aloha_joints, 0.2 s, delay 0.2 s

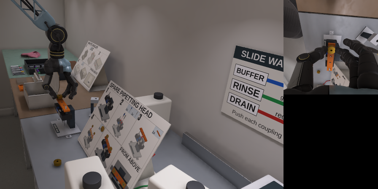R joints -1 31 3 107 -2 43 -6, 692 39 156, 0 0 -100, 98 18 0, 21, tips 0 -21 176, 30 47 178, 0 23 178, -30 46 178. Torso joints 477. Camera 635 -1048 592, 38 85 -37, 92 -37 8
[-0.019, 0.537, 0.050, 1.867, -0.031, 0.743, -0.098, 0.14, 0.000, -0.021, 0.176, 0.030, 0.047, 0.178, 0.000, 0.023, 0.178, -0.030, 0.046, 0.178, 0.477]

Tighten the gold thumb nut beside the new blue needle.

[-0.183, 0.544, -0.155, 1.860, 0.114, 0.753, 0.588, 0.05, 0.000, -0.015, 0.173, 0.030, 0.046, 0.178, 0.000, 0.004, 0.171, -0.030, 0.046, 0.178, 0.477]
